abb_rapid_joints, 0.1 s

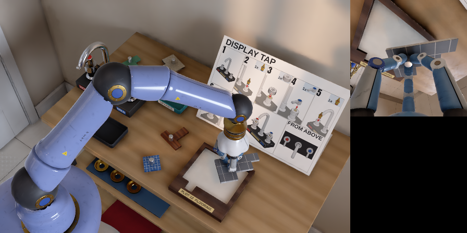R joints 22 42 -28 84 20 59 34, 469 -345 90, -1 -2 -100, 5 -100 2, 8, tips 0 -12 146, 9 6 145, -11 6 145. Torso joints 488. Base. Camera -199 -572 1212, 51 32 -79, 53 -85 0
MoveAbsJ [21.6,42.1,-27.7,83.6,20.1,58.7,33.9], vmax, fine, tool0;
g_MoveTo 8.3;
Set_thumb [0.0,-12.3,145.5];
Set_index [9.4,6.0,145.4];
Set_middle [-11.2,6.4,145.4];
Set_torso [488.2];
Set_base [0.0,0.0,0.0];

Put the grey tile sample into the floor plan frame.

MoveAbsJ [18.4,41.9,-30.0,85.0,21.5,58.6,43.7], vmax, fine, tool0;
g_MoveTo 12.8;
Set_thumb [0.0,8.5,132.7];
Set_index [-16.3,-9.0,124.5];
Set_middle [14.1,-10.1,125.3];
Set_base [0.2,-0.2,0.0];
